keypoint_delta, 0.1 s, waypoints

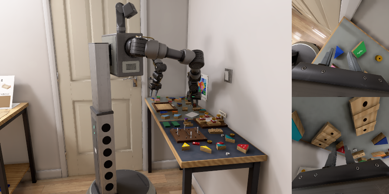R 396 490 1772, 20 87 46, -92 1 39, 25. L 64 472 2057, -19 93 32, 86 0 50, 45. Base. Camera 527, 0 23 97, 100 1 0

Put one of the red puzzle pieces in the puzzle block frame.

R481473501496499503505499499 L499500499502499500501499501 B500500500
